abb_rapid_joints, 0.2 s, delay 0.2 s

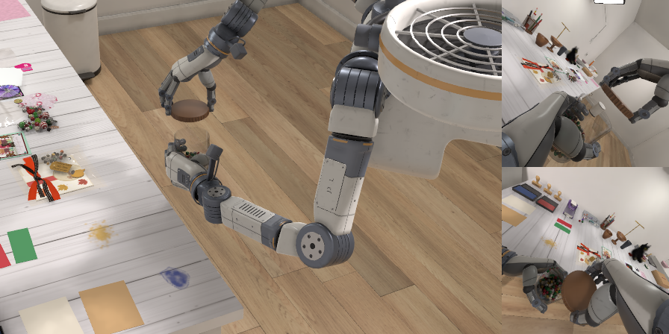R joints 115 30 -123 115 -117 44 -107, 442 -15 193, -1 1 -100, 88 47 -1, 74, tips 15 5 125, 21 95 125, 4 92 125, -12 88 122, -28 90 109. L joints -2 26 -24 97 115 -23 -9, 424 10 109, 8 -99 -10, -100 -8 0, 51, tips 17 -7 123, 20 -75 124, 3 -72 126, -12 -76 122, -28 -84 109. Torso joints 558. Camera -94 1390 1062, 22 -80 -56, -95 -30 5
T_ROB_R: MoveAbsJ [114.6,29.5,-122.7,115.3,-117.0,44.3,-107.0], vmax, fine, tool0;
T_ROB_R: g_MoveTo 73.7;
T_ROB_R: Set_thumb [15.2,4.7,124.8];
T_ROB_R: Set_index [21.4,94.8,125.3];
T_ROB_R: Set_middle [4.2,91.9,125.3];
T_ROB_R: Set_ring [-12.3,88.3,121.6];
T_ROB_R: Set_little [-27.8,89.8,108.7];
T_ROB_L: MoveAbsJ [-2.4,26.1,-24.2,97.0,115.5,-23.1,-8.8], vmax, fine, tool0;
T_ROB_L: g_MoveTo 51.2;
T_ROB_L: Set_thumb [16.9,-7.0,123.3];
T_ROB_L: Set_index [20.2,-74.5,124.4];
T_ROB_L: Set_middle [3.4,-71.9,126.0];
T_ROB_L: Set_ring [-12.3,-76.2,121.8];
T_ROB_L: Set_little [-27.6,-84.5,108.9];
Set_torso [557.7];

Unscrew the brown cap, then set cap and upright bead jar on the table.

T_ROB_R: MoveAbsJ [104.6,13.9,-121.4,92.0,-112.5,40.6,-112.6], vmax, fine, tool0;
T_ROB_R: g_MoveTo 58.7;
T_ROB_R: Set_thumb [17.0,41.0,119.5];
T_ROB_R: Set_index [20.2,70.8,125.3];
T_ROB_R: Set_middle [5.1,78.8,124.2];
T_ROB_R: Set_ring [-12.3,88.2,121.6];
T_ROB_R: Set_little [-28.0,90.5,108.8];
T_ROB_L: MoveAbsJ [-13.6,25.4,-10.9,101.9,117.7,-17.5,-11.8], vmax, fine, tool0;
T_ROB_L: g_MoveTo 36.3;
T_ROB_L: Set_thumb [17.9,-44.2,117.7];
T_ROB_L: Set_index [20.1,-48.8,118.4];
T_ROB_L: Set_middle [4.1,-56.5,120.9];
T_ROB_L: Set_ring [-12.3,-70.2,120.8];
T_ROB_L: Set_little [-27.6,-81.5,109.9];
